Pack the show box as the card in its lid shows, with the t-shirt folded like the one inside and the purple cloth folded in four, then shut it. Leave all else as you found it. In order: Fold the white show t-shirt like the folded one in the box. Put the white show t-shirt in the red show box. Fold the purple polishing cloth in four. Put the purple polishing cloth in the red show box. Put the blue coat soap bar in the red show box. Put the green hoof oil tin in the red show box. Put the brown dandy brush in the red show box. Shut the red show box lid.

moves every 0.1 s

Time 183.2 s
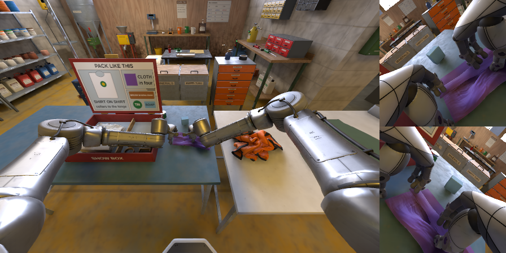C542 R505651391498600500479500598020t516533634i524568635m506571635r489565632e580553331 L474651392502600500479500402057t513486634i525412635m506412635r488412631e398569320 E500542

R500499511t499491501i501508501m500506500r500510500 L500498511
R501499513t498489500i500511500m500509500r500514500 L500499513e510496506
R500498513t498489500i500511500m500510500r500512500 L500498514
R500497513t498489500i500511500m500511500r500512500 L500497513
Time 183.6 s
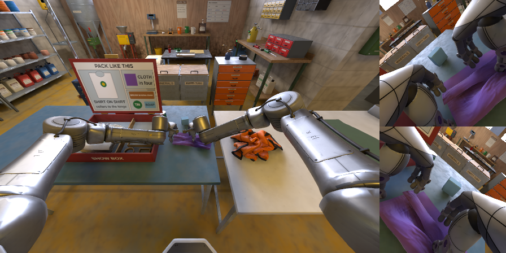C542 R505650396498600500479500598039t514523634i525578635m506579635r489578632e577554332 L474650397502600500479500402058t513486634i525412635m506412635r488412631e401568322 E500542

R500496512t499492500i500508500r500508500 L500495512
R502493510 L500493511
R509486507 L500487507
R516479502e509482500 L498480501
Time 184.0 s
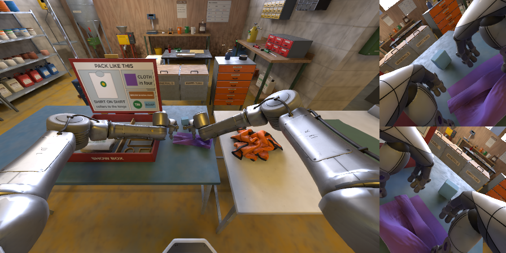C542 R505649401498600500479500598057t513514634i525588635m506588635r489588632e577552332 L474649402502600500479500402058t513486634i525412635m506412635r488412631e403566323 E500542

R522473492 L498473491
R525471481 L498470481
R525472471 L498471472e481481493
R521476467499500500500 L498475467e481483492
